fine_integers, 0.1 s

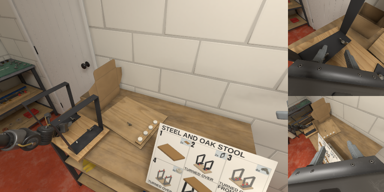R 483 -318 471, 58 58 -57, 71 -70 0, 70. L 629 611 59, 80 24 -55, 29 -96 0, 57. Base. Camera 137 16 727, 78 14 -60, 18 -98 0
48283,-31756,47069,-23176,-9661,-12081,6977,62934,61115,5947,-26199,-3935,-14133,5666,0,0,0

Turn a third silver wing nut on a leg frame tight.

48204,-31784,47091,-23168,-9661,-12090,6977,61312,58930,5923,-26257,-3913,-14176,5587,-1,0,-2
